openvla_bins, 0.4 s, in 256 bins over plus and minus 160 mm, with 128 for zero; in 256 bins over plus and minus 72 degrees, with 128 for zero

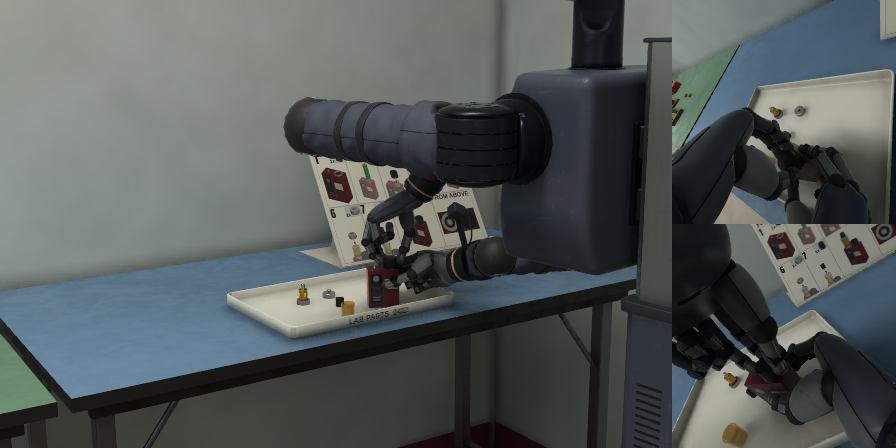R 97 108 1806, -90 43 7, -2 -20 98, 23, tips 15 27 124, 25 65 126, 7 66 125, -10 43 56, -22 42 51. L 102 61 1796, 2 98 21, 96 4 -26, 18, tips 16 -29 124, 23 -62 125, 5 -63 125, -10 -43 56, -22 -41 51. Base. Camera 532, -2 -98 -21

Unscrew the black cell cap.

128 128 128 128 128 128 21 129 127 129 128 128 128 128 128 128 128 128 128 128 128 128 129 128 127 128 122 127 9 127 134 131 129 125 130 128 125 129 128 128 128 128 127 128 128 128 128
